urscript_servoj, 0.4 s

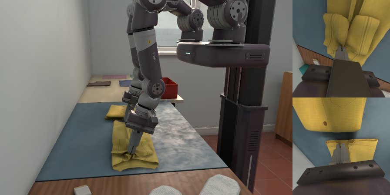R joints -21 58 40 92 1 -30 -69, 391 -63 32, 32 12 -94, -95 2 -32, 4. L joints 12 55 45 92 -1 -31 -102, 394 256 37, 33 6 -94, -94 2 -33, 2. Torso joints 845. Base. Camera 451 970 403, -14 -96 -25, -99 14 1
servoj([-0.3670, 1.0177, 0.6938, 1.5989, 0.0105, -0.5163, -1.2124]) # right
rq_move(245) # right
servoj([0.2011, 0.9522, 0.7790, 1.5984, -0.0094, -0.5331, -1.7762]) # left
rq_move(250) # left
set_torso([0.845])
set_base([0.000, 0.000, 0.0000])

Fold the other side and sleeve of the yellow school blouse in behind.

servoj([-0.3640, 1.0239, 0.6930, 1.5926, 0.0081, -0.5171, -1.2131]) # right
rq_move(253) # right
servoj([0.1993, 0.9552, 0.7788, 1.5950, -0.0068, -0.5343, -1.7776]) # left
rq_move(255) # left
set_base([0.000, 0.000, -0.0001])
